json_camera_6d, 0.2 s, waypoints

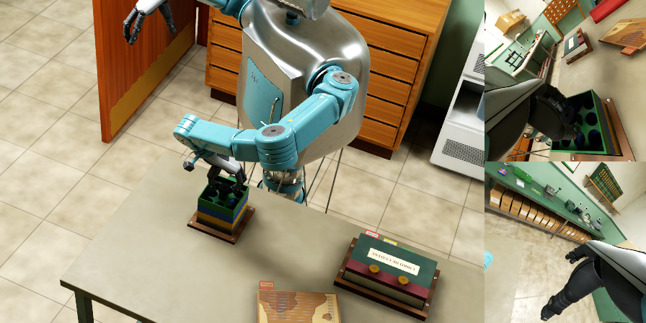R -232 -326 1799, -8 73 68, -86 29 -41, 96, tips 15 -12 123, 21 106 124, 4 106 125. L -50 74 1965, -9 73 68, -100 -3 -10, 43, tips 16 -18 125, 21 -76 126, 4 -75 125. Base. Camera 1530, 9 -73 -68
{"right": {"position": [-0.232, -0.326, 1.799], "rotation": [0.499, 0.624, -0.601, -0.863, 0.292, -0.413], "gripper": 0.096, "thumb": [0.015, -0.012, 0.123], "index": [0.021, 0.106, 0.124], "middle": [0.004, 0.106, 0.125]}, "left": {"position": [-0.050, 0.074, 1.965], "rotation": [0.051, 0.682, -0.729, -0.995, -0.028, -0.096], "gripper": 0.043, "thumb": [0.016, -0.018, 0.125], "index": [0.021, -0.076, 0.126], "middle": [0.004, -0.075, 0.125]}, "base": [0.000, 0.000, 0.000]}

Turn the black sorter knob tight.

{"right": {"position": [-0.231, -0.326, 1.799], "rotation": [0.499, 0.624, -0.601, -0.863, 0.292, -0.413], "gripper": 0.096, "thumb": [0.015, -0.012, 0.123], "index": [0.021, 0.106, 0.124], "middle": [0.004, 0.106, 0.125]}, "left": {"position": [-0.048, 0.074, 1.966], "rotation": [0.505, 0.619, -0.602, -0.859, 0.294, -0.419], "gripper": 0.044, "thumb": [0.015, -0.018, 0.125], "index": [0.021, -0.077, 0.126], "middle": [0.004, -0.075, 0.125]}, "base": [0.000, 0.000, 0.000]}
